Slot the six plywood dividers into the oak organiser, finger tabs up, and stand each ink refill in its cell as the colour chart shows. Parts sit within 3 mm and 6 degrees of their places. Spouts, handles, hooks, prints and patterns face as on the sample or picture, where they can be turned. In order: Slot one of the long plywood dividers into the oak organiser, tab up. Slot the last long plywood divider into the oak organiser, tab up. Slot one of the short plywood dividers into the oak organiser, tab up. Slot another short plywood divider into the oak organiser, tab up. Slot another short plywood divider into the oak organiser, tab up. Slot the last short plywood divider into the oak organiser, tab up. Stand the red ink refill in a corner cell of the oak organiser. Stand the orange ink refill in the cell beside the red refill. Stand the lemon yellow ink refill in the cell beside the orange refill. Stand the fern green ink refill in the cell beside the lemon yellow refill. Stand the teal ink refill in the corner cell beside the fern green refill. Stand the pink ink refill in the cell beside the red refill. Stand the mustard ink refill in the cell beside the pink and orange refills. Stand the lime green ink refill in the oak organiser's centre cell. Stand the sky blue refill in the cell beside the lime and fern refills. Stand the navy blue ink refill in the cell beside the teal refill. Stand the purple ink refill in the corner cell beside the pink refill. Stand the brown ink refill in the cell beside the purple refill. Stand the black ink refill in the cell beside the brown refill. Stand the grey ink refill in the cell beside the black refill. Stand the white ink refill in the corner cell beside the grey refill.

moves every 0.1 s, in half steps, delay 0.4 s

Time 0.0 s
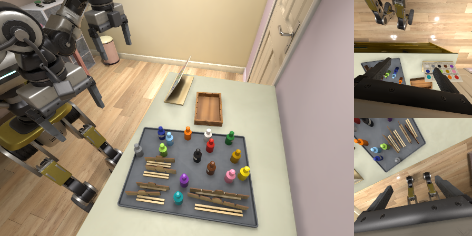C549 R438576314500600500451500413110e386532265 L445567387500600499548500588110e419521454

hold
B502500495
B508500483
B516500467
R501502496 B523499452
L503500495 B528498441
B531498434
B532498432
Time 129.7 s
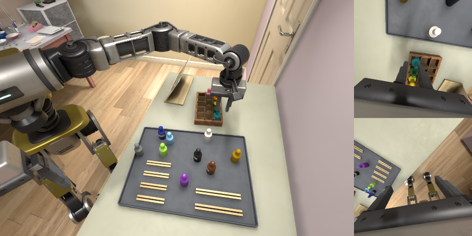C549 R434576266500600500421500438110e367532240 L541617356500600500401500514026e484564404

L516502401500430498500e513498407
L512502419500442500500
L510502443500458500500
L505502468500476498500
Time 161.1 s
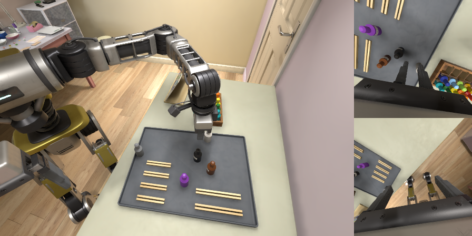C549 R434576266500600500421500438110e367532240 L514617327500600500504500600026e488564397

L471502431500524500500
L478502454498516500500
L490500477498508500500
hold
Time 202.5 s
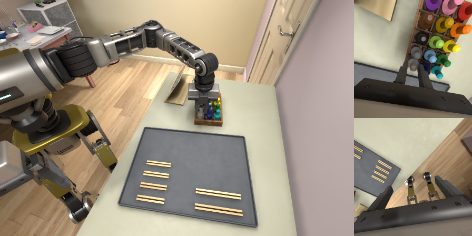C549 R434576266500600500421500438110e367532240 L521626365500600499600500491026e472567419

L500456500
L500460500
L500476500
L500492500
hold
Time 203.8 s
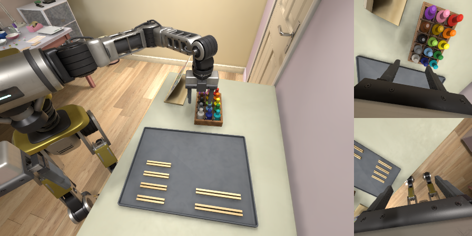C549 R434576266500600500421500438110e367532240 L517611367500600499600500491069e471568420

L475464512e491486507
L487482507
hold
L500502500502500500500
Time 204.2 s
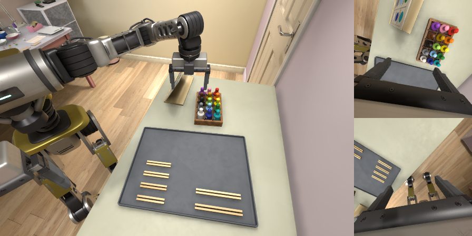C549 R434576266500600500421500438110e367532240 L507596371500600499600499491110e466568425

hold
hold
hold
hold
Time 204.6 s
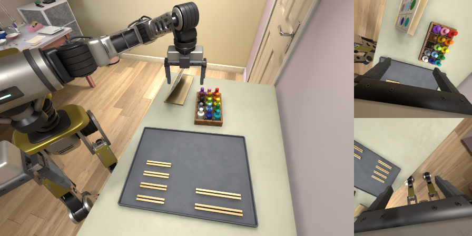C549 R434576266500600500421500438110e367532240 L504593372500600499600500491110e465567426

hold
hold
hold
hold
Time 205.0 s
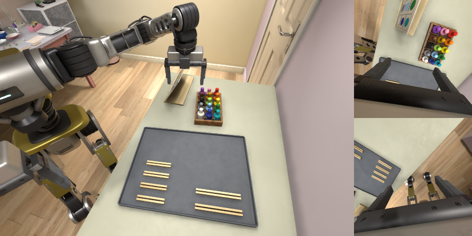C549 R434576266500600500421500438110e367532240 L504593372500600500600500491110e465567426

hold
hold
hold
hold
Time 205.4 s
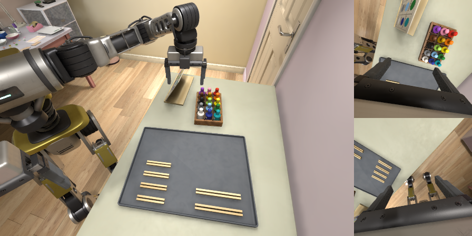C549 R434576266500600500421500438110e367532240 L505593372500600500600500491110e465567426

done
